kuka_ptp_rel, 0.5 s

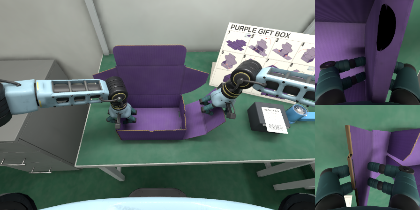R joints 78 60 -99 107 -94 65 136, 439 -215 98, 0 20 -98, -1 98 20, 0, tips 19 -9 107, 19 7 106, -19 6 106, -19 -9 107. L joints 74 36 -106 96 -109 71 158, 438 153 24, 0 8 -100, -3 100 8, 4, tips 19 11 108, 19 -9 108, -19 -9 108, -19 11 108. Torso joints 754. Base. Head 0 57. Camera 121 -3 641, 54 0 -84, 0 -100 0

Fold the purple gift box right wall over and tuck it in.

R: PTP_REL {A1 4.61, A2 -16.95, A3 0.32, A4 -0.99, A5 -3.32, A6 10.80, A7 17.43}
R: GRIP(0.4)
R: SET_middle({middle_x 0.0, middle_y -0.3, middle_z -1.2})
L: PTP_REL {A1 0.00, A2 -0.06, A3 0.01, A4 -0.04, A5 0.01, A6 0.04, A7 0.02}
L: GRIP(0.0)
